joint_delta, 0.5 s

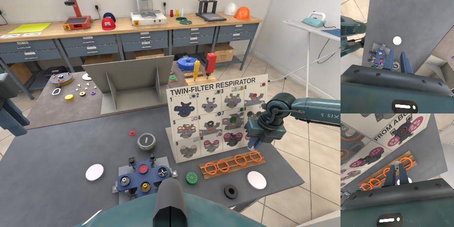R joints 91 60 -116 100 -94 65 -133, 440 -328 70, 0 0 -100, -12 -99 0, 11. L joints 126 80 -104 125 -73 104 -19, 325 334 319, 0 0 -100, 91 42 0, 18. Torso joints 499. Base. Head 0 45. Camera 111 0 569, 71 0 -70, 0 -100 0

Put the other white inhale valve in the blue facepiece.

R502377531632459543761497 L500501500500499499500500 B500500500
